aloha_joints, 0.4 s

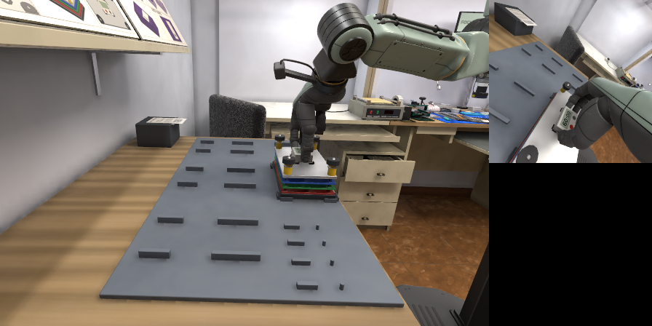R joints -27 12 85 -37 -107 101, 530 93 87, 0 0 -100, 15 -99 0, 49, tips 20 21 149, 31 90 150, 8 90 150, -14 52 68. Torso joints 788. Base. Camera 570 716 281, 14 -92 -36, -99 -16 3
[-0.475, 0.206, 1.488, -0.640, -1.863, 1.759, 0.43, 0.020, 0.021, 0.149, 0.031, 0.090, 0.150, 0.008, 0.090, 0.150, -0.014, 0.052, 0.068, 0.788, 0.000, 0.000, 0.000]

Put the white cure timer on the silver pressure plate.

[-0.475, 0.205, 1.481, -0.639, -1.853, 1.762, 0.30, 0.021, 0.034, 0.147, 0.030, 0.084, 0.150, 0.008, 0.084, 0.149, -0.014, 0.052, 0.068, 0.788, 0.000, 0.000, 0.000]
